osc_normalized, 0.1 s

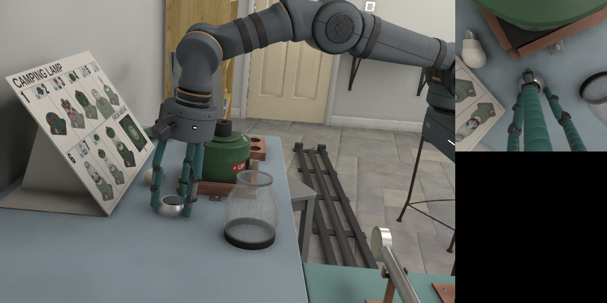R 713 221 17, 13 4 -99, -94 -31 -14, 60. Camera 590 985 406, 3 -94 -34, -100 -6 7

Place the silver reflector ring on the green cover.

[-0.015, -0.030, 0.076, 0.000, -0.001, -0.014, 0.19]
